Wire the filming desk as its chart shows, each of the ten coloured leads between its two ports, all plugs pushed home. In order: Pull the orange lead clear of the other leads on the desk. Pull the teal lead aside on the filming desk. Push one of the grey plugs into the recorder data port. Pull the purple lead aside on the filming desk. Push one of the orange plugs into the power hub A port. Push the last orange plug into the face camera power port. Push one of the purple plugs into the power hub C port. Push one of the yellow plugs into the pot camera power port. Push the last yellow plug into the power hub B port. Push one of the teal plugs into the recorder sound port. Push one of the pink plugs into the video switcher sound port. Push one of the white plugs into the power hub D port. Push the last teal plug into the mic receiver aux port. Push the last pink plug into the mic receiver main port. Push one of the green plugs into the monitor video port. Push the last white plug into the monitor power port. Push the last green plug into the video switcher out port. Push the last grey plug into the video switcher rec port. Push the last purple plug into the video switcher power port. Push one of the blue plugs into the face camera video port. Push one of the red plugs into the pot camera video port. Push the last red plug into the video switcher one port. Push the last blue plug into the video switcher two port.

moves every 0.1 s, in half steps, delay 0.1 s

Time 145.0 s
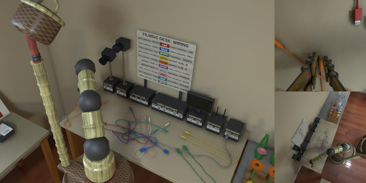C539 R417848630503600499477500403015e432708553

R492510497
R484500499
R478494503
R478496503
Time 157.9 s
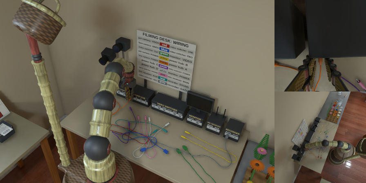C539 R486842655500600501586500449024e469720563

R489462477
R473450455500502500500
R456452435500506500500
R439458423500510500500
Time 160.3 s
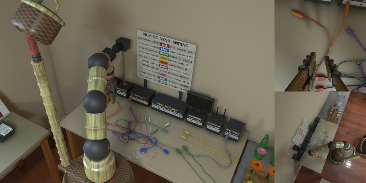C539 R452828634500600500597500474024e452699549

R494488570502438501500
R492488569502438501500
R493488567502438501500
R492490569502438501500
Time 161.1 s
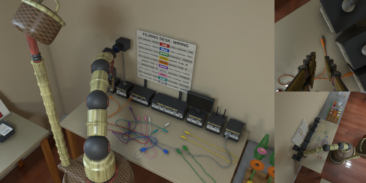C539 R449826665500600500579500561024e451721567

R499520515503484499500
R499510502
hold
R501494496
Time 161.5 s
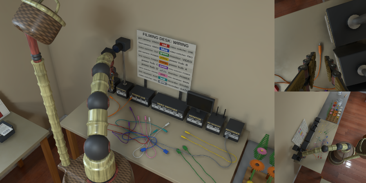C539 R449829669500600500571500570024e450725569

hold
R501498496
hold
hold
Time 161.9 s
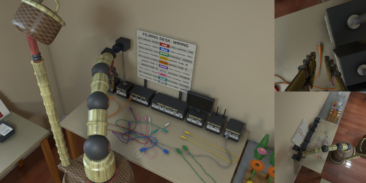C539 R449829669500600501572499570024e450725569

R500494494
hold
hold
hold
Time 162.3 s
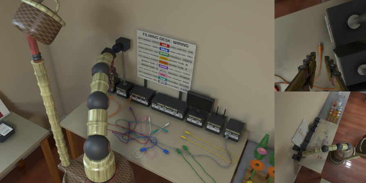C539 R449829669500600501572499570024e450724568

hold
R501516496
R501538496
R501558496
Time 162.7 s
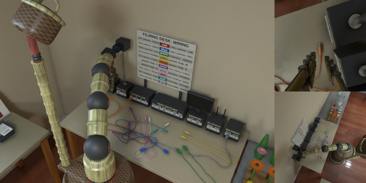C539 R449834669500600500572499570024e450727569

R501562498502498501500
R501558496
R501548496
R501534496
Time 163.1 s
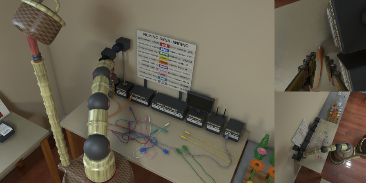C539 R449847669500600501571499570024e450735572

R501522496
R501508496
hold
hold
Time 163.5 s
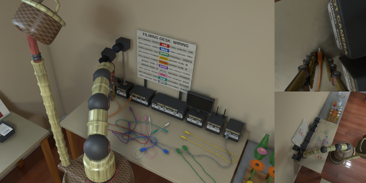C539 R449851669500600501571499570024e450737572

R499496497500500500476
hold
hold
hold
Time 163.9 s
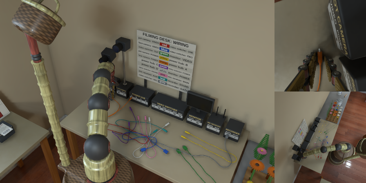C539 R449851669500600501571499570022e450737572

hold
hold
hold
R501494496
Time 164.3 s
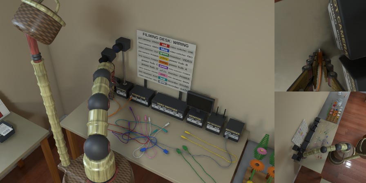C539 R449851669500600501571499570011e450737572

hold
hold
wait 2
R495478484500502500500
R490458472500508500500
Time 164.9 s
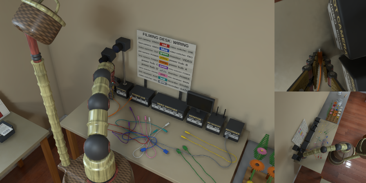C539 R449851669500600501571499570010e450735572

R494440460500524500500
R501440452499540502500
R512456458499552502500
R522476465497560501500
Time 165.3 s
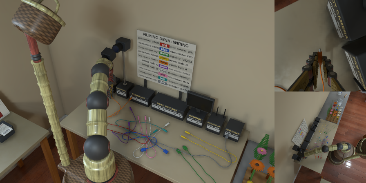C539 R448839661500600502585499553010e450720565

R526490473496562501500
R525490475498562499500
R524490472500562500500
R525488470500564500500
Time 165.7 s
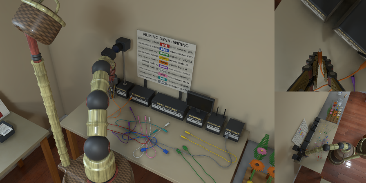C539 R453838655500600501600500508010e453715562

R528488473498564499500
R530492480498560499500
R536506499498552499500
R541514522500540500500
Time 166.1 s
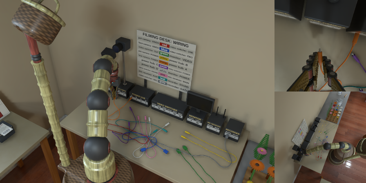C539 R459837651500600500593500463010e456714561

R536518533500524500500
R527516534
R520512530
R516508522
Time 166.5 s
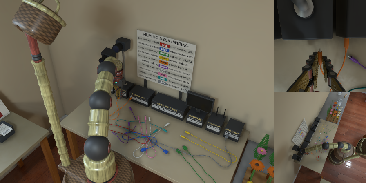C539 R466841658500600499586500449010e460723566

R509502511
hold
hold
hold
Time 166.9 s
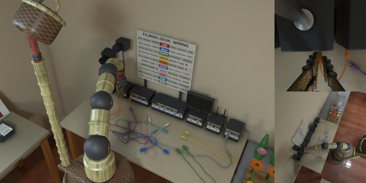C539 R468842661500600500586500449010e460724567

R502496501502502501500
R504494506
R506494506
R505496504
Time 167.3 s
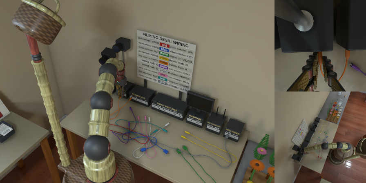C539 R468842662500600501586501448010e461725567

R506496506
R510494509
R510494514
R511496516
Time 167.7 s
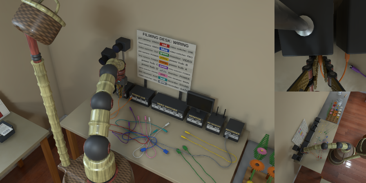C539 R469842663499600500586500448010e461728569

R510496514
hold
R503494499
R498494493
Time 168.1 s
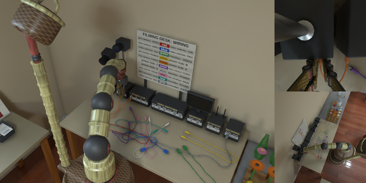C539 R470842664499600500586500448010e462729569

R497494491
hold
hold
R500494494
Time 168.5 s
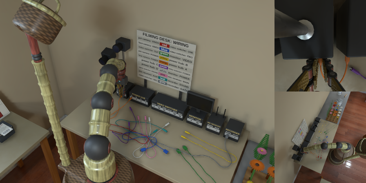C539 R470842664500600501586501448010e461727568

R501494496500500500513
hold
hold
hold
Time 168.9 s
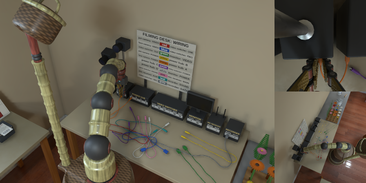C539 R470842664500600501586501448010e461727568

hold
hold
hold
hold
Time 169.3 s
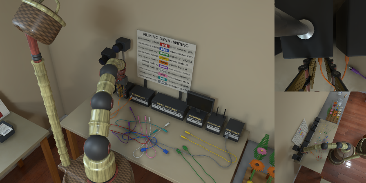C539 R470842664500600501586501448024e461727568

R499494496
R496478488
R493460477500498500500
R497448453500486500500
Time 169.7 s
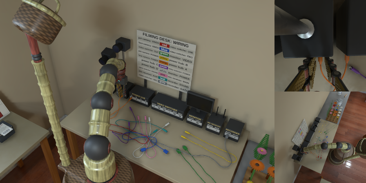C539 R469841664500600501586501448024e461726567

R505448432500470500500
R529458432500454500500
R548472436498442499500
R560480440498436499500
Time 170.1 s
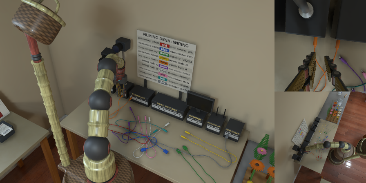C539 R472831650500600502596500473024e463708557

R557482443498436499500
R552482444498440499500
R547488448500446500500
R532500462500462500500
